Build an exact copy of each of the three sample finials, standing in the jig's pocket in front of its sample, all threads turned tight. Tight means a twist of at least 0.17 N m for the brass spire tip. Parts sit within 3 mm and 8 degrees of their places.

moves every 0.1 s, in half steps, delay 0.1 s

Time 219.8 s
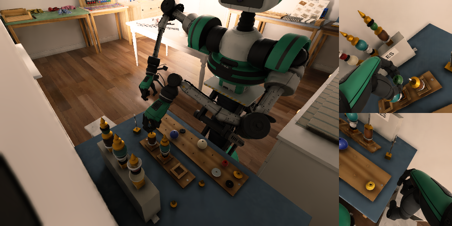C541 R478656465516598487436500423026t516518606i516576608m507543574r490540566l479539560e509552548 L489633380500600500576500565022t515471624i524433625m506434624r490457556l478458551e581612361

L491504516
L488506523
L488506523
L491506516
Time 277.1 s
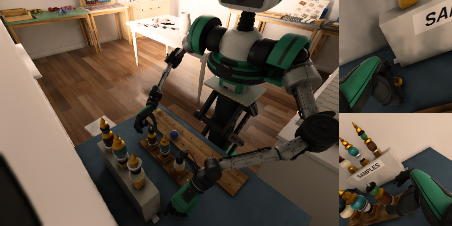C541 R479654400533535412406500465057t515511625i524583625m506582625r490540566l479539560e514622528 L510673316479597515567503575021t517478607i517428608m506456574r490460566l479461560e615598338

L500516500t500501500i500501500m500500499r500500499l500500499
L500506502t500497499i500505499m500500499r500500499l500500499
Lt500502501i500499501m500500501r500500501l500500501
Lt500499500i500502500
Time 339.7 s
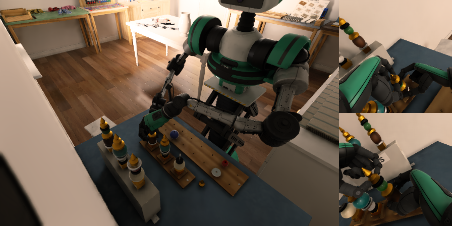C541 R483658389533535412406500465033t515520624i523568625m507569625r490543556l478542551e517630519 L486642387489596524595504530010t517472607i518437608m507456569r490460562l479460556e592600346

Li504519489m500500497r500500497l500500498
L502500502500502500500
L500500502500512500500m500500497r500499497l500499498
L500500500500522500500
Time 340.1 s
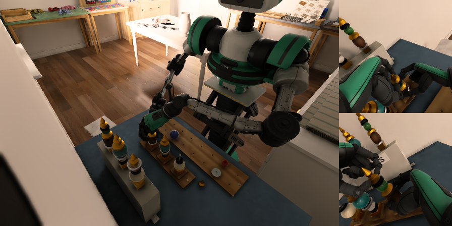C541 R483658389533535412406500465033t515520624i523568625m507569625r490543556l478542551e517630519 L486642387489596524596504529010t518471607i518437608m507456566r490460559l479460553e592600346

L498500500500528500500
L500500500500530500500m500499498r499499499l500499499
L498500502500530500500
Ri499487497m499487495 L500500500500530500500
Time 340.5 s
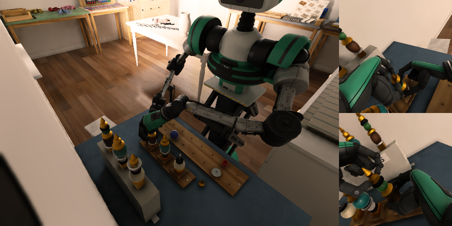C541 R483658389533535412406500465033t515520624i523568625m507569625r490543556l478542551e517630519 L486642387494597525599504510010t520472607i518437608m507456563r490458557l478459552e592598345

L498500502500530500500t499482490r500499499
L500500500502528500500
L500500502502520500500
hold
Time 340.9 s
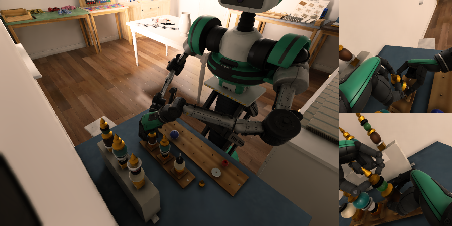C541 R483658389533535412406500465033t515520624i524568625m507568625r490543556l478542551e517630519 L486642387499596527599504490010t520471607i518437608m507455563r490458556l478458551e590598345

hold
hold
L498500500500512500500
L498500500500524500500
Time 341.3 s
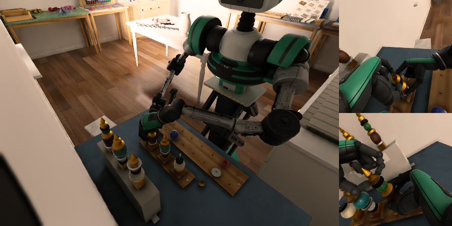C541 R483658389533535412406500465033t515520624i524568625m507568625r490543556l478542551e517630519 L486642387499596527599504488010t520471607i518437608m507455563r490457556l478458551e590598345

L498500500500530500500e485494507
L498500500500530500500
L500500500500530500500t497482490
Rt502531490 L500500500500530500500
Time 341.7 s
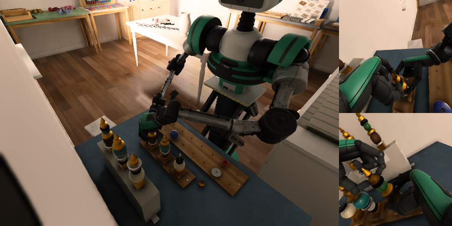C541 R483658389533535412406500465033t515520624i524568625m506568625r490543556l478542551e517630519 L486642387505596526595504469010t521471607i518437608m507455563r490457556l478458551e587597347

L500500500500532500500
L498498502500530500500
L498498502500520500500
hold
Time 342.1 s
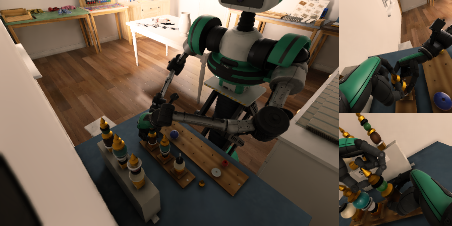C541 R483658389533535412406500465033t515520624i524568625m506568625r490543556l478542551e517630519 L486642387510596525587503450010t521471607i518437608m507455563r490457556l478458551e583598350

hold
hold
L500500500500512500500t495482490
L500500500500524500500
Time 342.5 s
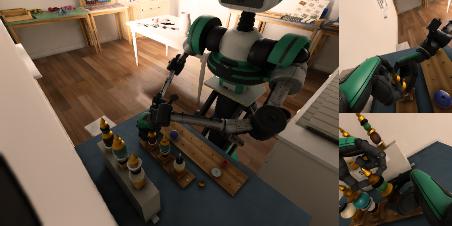C541 R483658389532535412406500465033t515520624i524568625m506568625r490543556l478542551e517630519 L486642387511596524586503449010t521471607i518437608m507455563r490457556l478458551e582598350

L498500500500530502500
L498500500500530502500
L500500502500532500500
L500500502500530500500
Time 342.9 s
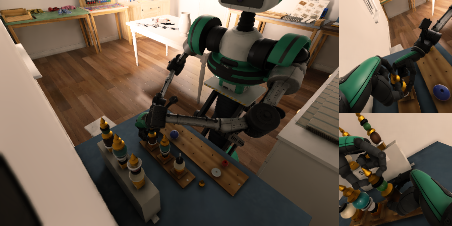C541 R483658389532535412406500466033t515520624i524568625m506568625r490543556l478542551e517630519 L486642387515596522574504433010t520471607i518437608m507455563r490457556l478458551e576597355

L498500502500520500500
hold
hold
hold
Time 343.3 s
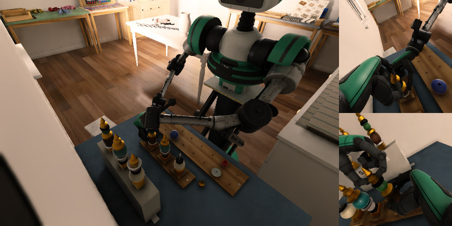C541 R483658389532535412406500466033t515520624i524568625m506568625r490543556l478542551e517630519 L486642387518596520566503425010t520471607i518437609m507455563r490457556l478458551e574596357

L500500500500498502500t497490496i502511495
L500500500500496500500t501500500i500501500
Lt500501500i500499500
Lt500502500i500498500
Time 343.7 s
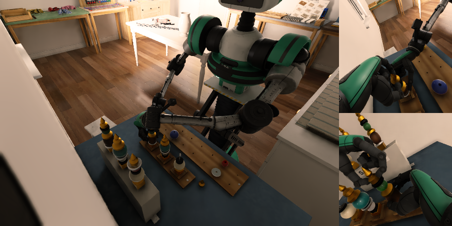C541 R483658389532535412406500466033t515520624i524568625m506568625r490543556l478542551e517630519 L486642387517596521568503427011t521472608i517436609m507455563r490457556l478458551e574596356

L500498500t499503500i500498499
Rt503530491 Lt499503501i499497500
Lt498507499i499492499m500501504r500500503l500502502
Lt497505499m500502507r500501504l501502503
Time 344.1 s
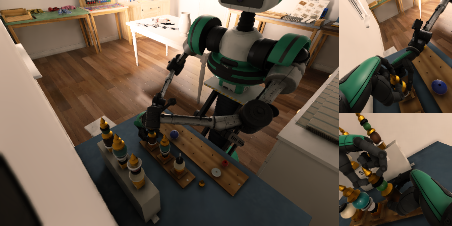C541 R483658389533535412406500465033t516520624i524568625m506569625r490543556l478542551e517630519 L486642387517596521568503427016t520475608i517433608m507455563r490457556l478458551e574596356

Li500496499m500502508r500502507l501502505
Lt499500500i500499500m500500506l500500504
Lt499499500m500499505r500500503l500500503
Lr500500502
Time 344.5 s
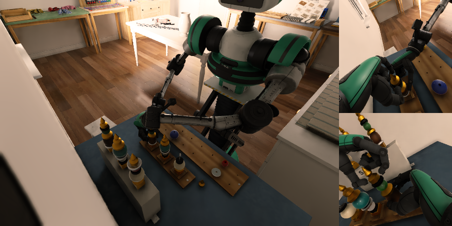C541 R483658389533535412406500465033t516520624i524568625m506568625r490543556l478542551e517630519 L486642387517596521568503427022t517479607i517427608m507457571r490459563l478460556e574596356

Lr500500502l500500502
Rt501516497i499493498m500493498 L502492500t499505500i499495500
Rt501500500i500499500m500499500 L502476500500498500500t499507501i499493501r500500502
Rt500499500i500501500m500501500 L511456494498494500500i499494501l501500501e518482476
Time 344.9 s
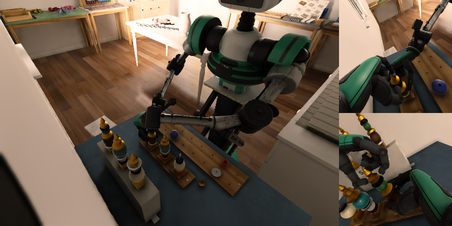C541 R483658389533535412406500465034t516520624i524569625m507569625r490543556l478542551e517630519 L486641387517596521568503427025t516481607i516425608m507456574r490459565l478460558e575596356

Rt500499500i500502500m500502500 L527442482498486500500t500503501e539478458
Rt500499500i500502500m500502500 L552444463500478500500e570484440
Rt500498500i500503500m500503500 L577458446502472500500e601494433
Rt500494500i500509500m500508500r500498503l500499503 L595482433502468500500e624502435
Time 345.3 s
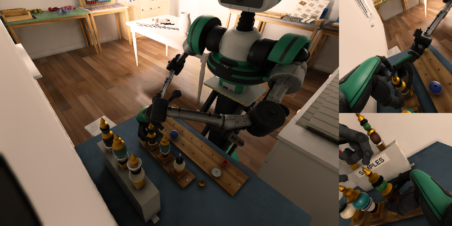C541 R483658389533534412406500465039t516517624i524571626m507571625r490543556l478542551e517630519 L493631382515597521576503435032t516485608i516421609m507456574r490459566l479460559e587593345

Rt499493500i499511500m500511500r500497504 L600498430500464500500e634502445
R498498509r500499505l501498506 L600512430502460500500e639500459
R492492522r500499503 L599518432502460498500
R485484540r500500502l500500503 L597524432502460498500
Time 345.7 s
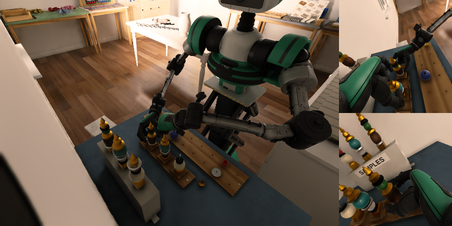C541 R483658390533535412406500465056t515511624i524582626m507582625r490541561l478540555e517629521 L512631369508597525590504457032t516485608i516421609m507456574r490459566l479460559e615592336

R478478555r500500502l500500502 L595528435500460498500
R482464552t500506500i500495500m500495500r500500504l500500503 L595530435500458500500
R488444531t500506500r500500504 L594532437500458500500
R500420508503494506500i500495500m500495500e462448524 L593536435500458498500
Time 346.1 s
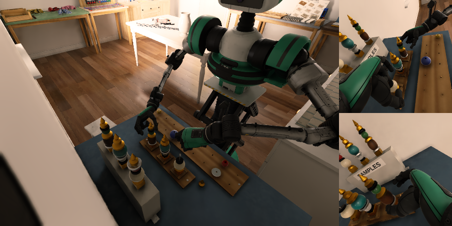C541 R479652400533535412406500465052t515513625i523580626m507580625r490540564l478539559e514621530 L532636356500597526599504484032t516485608i516421609m507456574r490459566l479460559e641588337

R509396494511488512500t500504500i500495500m500495500 L593538435500458498500
R524386485516482519500t500504500 L595538435502460498500
R544392477521478522500t500500499i500499500m500499500 L595542435502460500500
R567410469521476524500t500506499i500496499m500497499r500500499l501500499 L595542435500462500500
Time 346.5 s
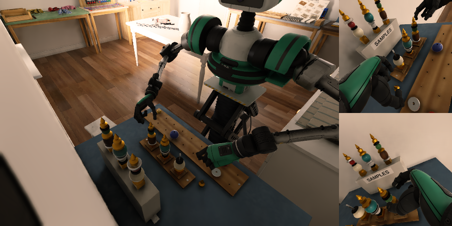C541 R482632398536545418410495457041t515518624i523574626m507574625r490540566l478539560e501607531 L550644343493597525599503513032t516485608i516421609m507456574r490459566l479460559e660578344

R584434459521476526500t500501500i500499500m500499500r500499500l501500500 L593544435500464500500
R593460455521476526500t500504500i500497500m500497500r500500499l500500499 L588540440500468498500
R595480453523474526500t500499500i500501500m500501500r500500501l500499500 L577538446500474498500
R595494453523474526500t500499500m500501500 L561528458500482498500
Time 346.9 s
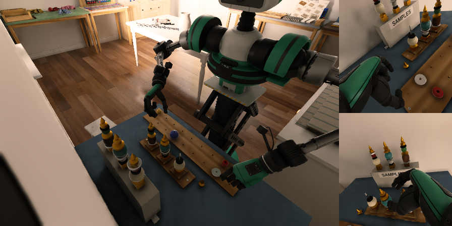C541 R499621391538563432420487442036t515521624i523572625m507573625r490540565l479539559e494609520 L569652330488597523593503537032t516485608i516421609m507456574r490459566l479460559e669569350

R593506453523474526500 L541520470500488500500
R591514456521476526500 L523512483
R589522456521476526500l500501500e492526398 L511506494
R590526458521476526500
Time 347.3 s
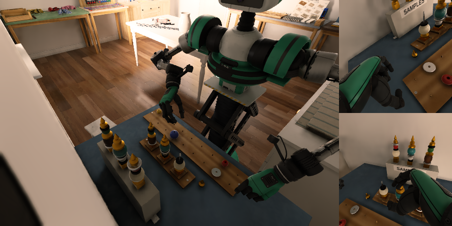C541 R518624382536579450434484427039t515520624i523573625m507574625r490540566l479538559e492616500 L576656325486597522590503543032t516485608i516421609m507456574r490459566l479460559e671567351

R588530458523476526500
R588534458523476526500 L498498500
R587540457521476526500 L498498500500498500500
R589546456521476526500 L500500500
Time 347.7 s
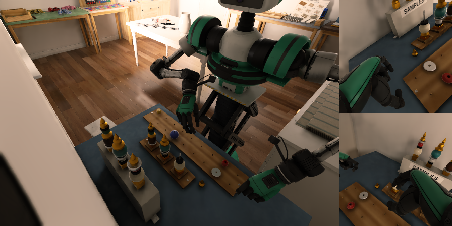C541 R535631374527592470450486415039t515520624i523573625m507574625r490540566l478539559e495619478 L576656325486597522590503543032t516485608i516421609m507456574r490459566l479460559e671567351

R592550458521476526500e536498393
R594556457521476526500e543494396
R594562457521478524500e552494402
R586564461518480521500
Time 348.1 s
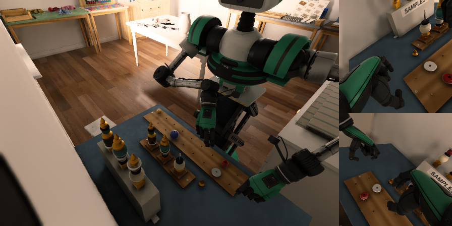C541 R553642366513598488467493406039t515520624i523573625m507574625r490540566l478539559e504618457 L576656325486597522590503544032t516485608i516421609m507456574r490459566l479460559e671567351

R571562466516484517500
R550552476511488514500
R532540486506492509500
R515526495503496504500
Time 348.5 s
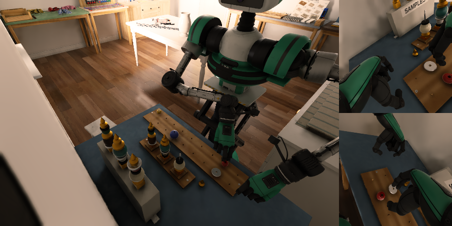C541 R566654360501600499477500403039t515520624i523573625m507574625r490540566l478539559e513618447 L576656325486597522590503544032t516485608i516421609m507456574r490459566l479460559e671567351

R504512499
hold
hold
hold
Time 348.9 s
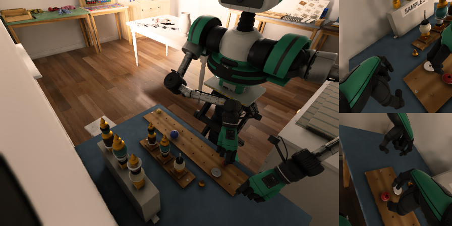C541 R567657360500600500479500402039t515520624i523573625m507574625r490540566l478539559e514619446 L576656325486597522590503544032t516485608i516421609m507456574r490459566l479460559e671567351

R499512496
R499528494
R501544496500498500500
R502550498t500502500i500498500m500497500
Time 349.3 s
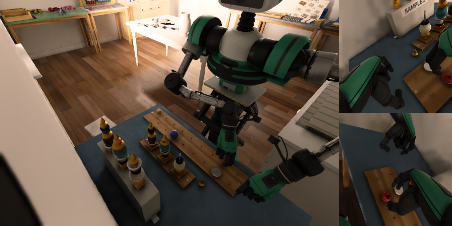C541 R567661359500600500479500402039t515520624i523573625m507574625r490540566l478539559e515620447 L576656325486597522590503544032t516485608i516421609m507456574r490459566l479460559e671567351

R500544500i500499500m500499500e503508506
R498530500t500507499i500497500m500497499r500500498l501500499e501504504
R500514502t500499500i500501500m499500500r500500499l501500500e500502502
R500506502t500504500i500498500m500497500
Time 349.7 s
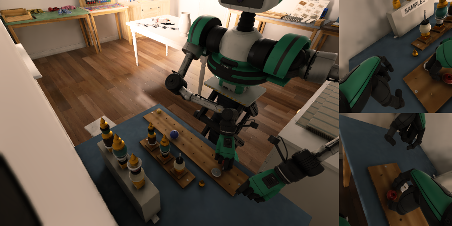C541 R567668359500600500479500402033t515524624i523571625m506571625r490540565l479539559e515621448 L576656325486597522590503544032t516485608i516421609m507456574r490459566l479460559e671567351

Rt500499501m500499501r500500501l500500501
Rt500503500m500499500r500500501l500499500
Rt500500501m500498500
Rt500504500i500496500m500495500
Rt500504500
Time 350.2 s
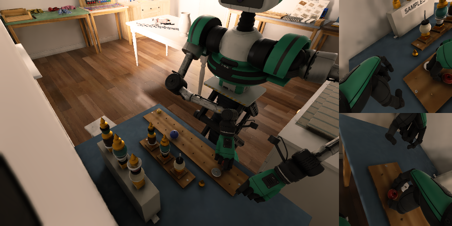C541 R567668359500600500479500402029t515525625i523569625m506568625r490540566l479539559e515621448 L576656325486597522590503544032t516485608i516421609m507456574r490459566l479460559e671567351

Rt500506500i500496500m500495500l500501500
Rt500500499i500496500m500495500
Ri500496500m500495500
Rt500502499i500501500m500499499
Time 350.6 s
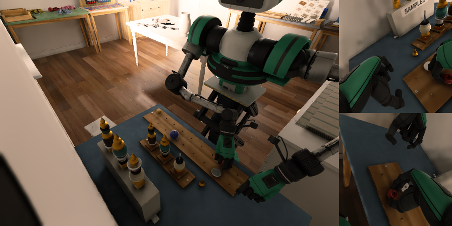C541 R567668359500600500479500402024t515525624i524565625m506563626r490540566l479539559e515621448 L576656325486597522590503544032t516485608i516421609m507456574r490459566l479460559e671567351

Rt500510499i500500499m500499499r500500499
Rt501516497i499497499m500497498r500500497l500500497
Rt501517496i499494498m500493497l501500497
Rr500500497
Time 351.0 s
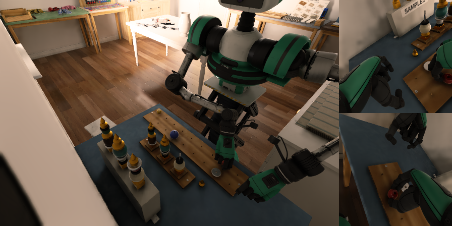C541 R567668359500600500479500402022t515528624i523565625m506564625r490540564l479539557e515621448 L576656325486597522590503544032t516485608i516421609m507456574r490459566l479460559e671567351

Rr500500497l501501498
Rl500500498
Rr500500497l500500498
Rr500500497l500500498
R500492498
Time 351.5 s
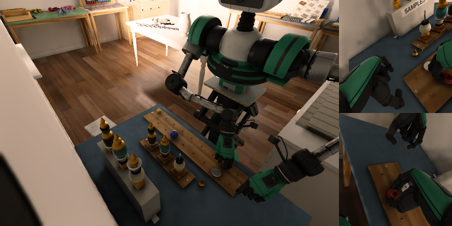C541 R567668359500600500479500402021t515528624i523565625m507564625r490540560l479540554e515621448 L576656325486597522590503544032t516485608i516421609m507456574r490459566l479460559e671567351

R500478498500502500500r500501497l500501498
R487456498500506500500
R467434498500510500500
R442422495500516500500r500501499l500501499
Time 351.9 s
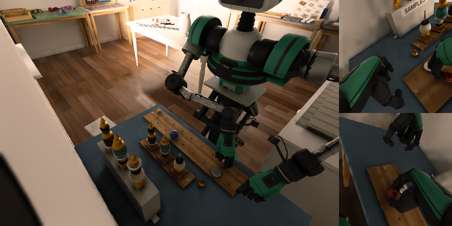C541 R565663359501600500477500403021t515528624i523565625m507564625r490541557l478541552e514620448 L576656325486597522590503544032t516485608i516421609m507456574r490459566l479460559e671567351

R422422495500522500500e465470501
R411426493500526502500
R403430494500528502500r499501499
R401434493500528500500
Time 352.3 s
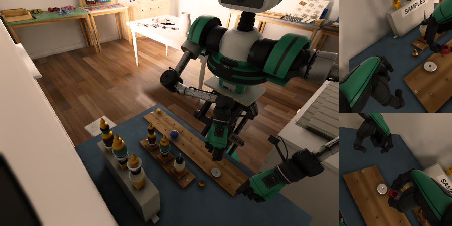C541 R550647358500600499462500407021t515528624i523565625m507564625r490542557l478542551e507614448 L576656325486597522590503544032t516485608i516421609m507456574r490459566l479460559e671567351

R397438494500528500500
R396444492502528500500
R395450492502528502500
R398458491500526502500e472470503
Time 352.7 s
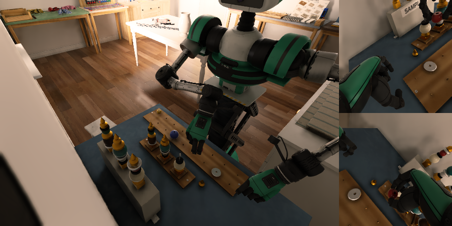C541 R529635356501600500445500417021t515528624i523565625m507564625r490542556l478542551e502609450 L576656325486597522590503544032t516485608i516421609m507456574r490459566l479460559e671567351

R407470494500520502500
R428486496500514500500
R451502497500510500500
R473510497
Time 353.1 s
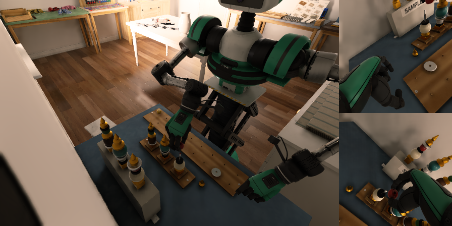C541 R512630355501600500434500425021t515528624i523565625m507564625r490542556l478542551e498606451 L576656325486597522590503544032t516485608i516421609m507456574r490459566l479460559e671567351

R489510498
R498506500
hold
hold
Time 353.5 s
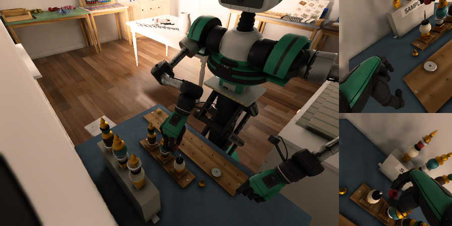C541 R510632355500600500433500426021t515528624i523565625m507564625r490542556l478542551e498606452 L576656325486597522590503544032t516485608i516421609m507456574r490459566l479460559e671567351

hold
R507502495
R514504489
R522506486
R524506485
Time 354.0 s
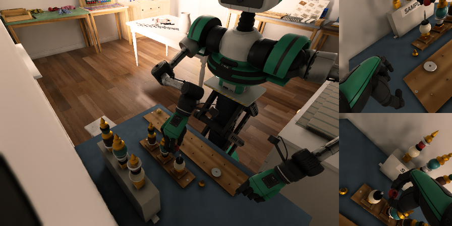C541 R511633354500600500433500426021t515528624i523565625m507564625r490542556l478542551e499606450 L576656325486597522590503544032t516485608i516421609m507456574r490459566l479460559e671567351

R518506488
R511508494
R504508497
R502510500
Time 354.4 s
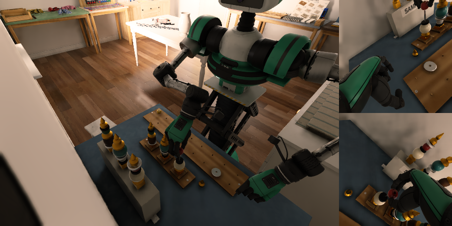C541 R515634352500600500433500426021t515528624i523565625m507564625r490542556l478542551e501607448 L576656325486597522590503544032t516485608i516421609m507456574r490459566l479460559e671567351

R500508500
R500508500
hold
hold
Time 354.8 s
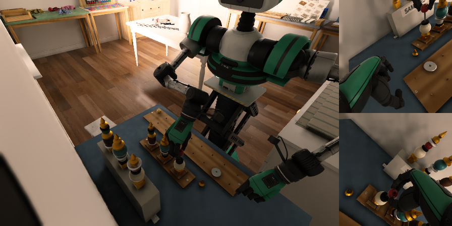C541 R515636352500600500433500426021t515528624i523565625m507564625r490542556l478542551e501608448 L576656325486597522590503544032t516485608i516421609m507456574r490459566l479460559e671567351

hold
hold
R500508500
R500520502
R498534502500502500500
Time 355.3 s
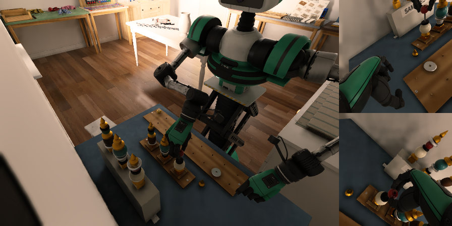C541 R515638351500600500433500426021t515528624i523565625m507564625r490542556l478542551e501608449 L576656325486597522590503544032t516485608i516421609m507456574r490459566l479460559e671567351

R498538500t501511497i500496499m499494498
R500534500t500504499i500498499m500498499
R500524500t500499500i500501500m500501500
R500512502t500499500i500502500m500502500
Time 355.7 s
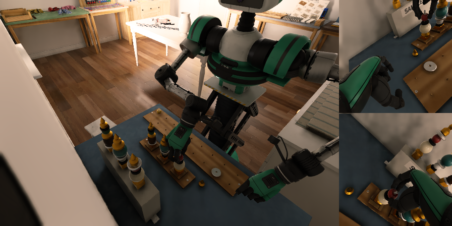C541 R514644351500600500433500426023t515527624i524565625m507565625r490542556l478542551e502611450 L576656325486597522590503544032t516485608i516421609m507456574r490459566l479460559e671567351

Rt500498500i500502500m500502500
Rt500498500i500503500m500502500
R500500500t500494500i500506500m500507500r500499501l500499501
Ri500506501m500507500r501497503l500500503
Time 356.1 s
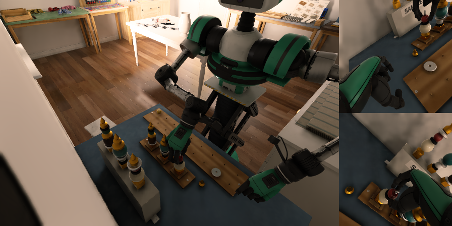C541 R514645352500600500433500426030t515524624i524569625m506568625r490542556l478542551e502611450 L576656325486597522590503544032t516485608i516421609m507456574r490459566l479460559e671567351

Rr500499506l501498505
Rr500499505l500499503
R500490500m500501500l501498504 L495500505
R500476500r500500502e493486495 L489502514
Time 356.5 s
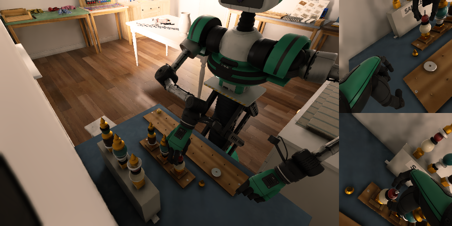C541 R514645352500600500433500426038t515520624i524574626m506574625r490540562l478540556e502611450 L576656325486597522590503544032t516485608i516421609m507456574r490459566l479460559e671567351

R501454506498506498500r500500502l501499503 L475506529
R501436516493512497500r500500502 L462512546
R503440536491520496500r500500502 L449516561
R508466560491524496500r500500502l500500501 L441518573
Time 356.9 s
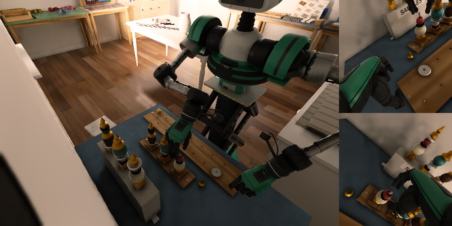C541 R515634355502600496427498431039t515520624i524574626m506574625r490540565l479539559e500609450 L569658333486597522590503544032t516485608i516421609m507456574r490459566l479460559e668570349

R512504581489528494500 L440516571
R512536591486532492500 L449514561
R512562595484536491500e498552584 L462510546
R514574593484536491500 L476508531
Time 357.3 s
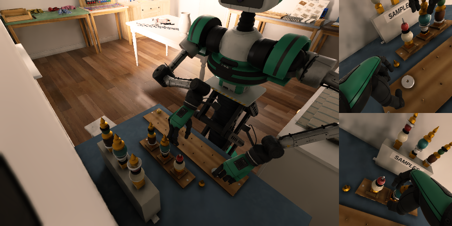C541 R517639371504599485414496449039t515520624i524574626m506574625r490540566l479539560e499618464 L558661345486597522590503544032t516485608i516421609m507456574r490459566l479460559e663579346

R514576585486534492500 L485504517
R514572573491528494500
R511558555493520495500
R507542537495514497500
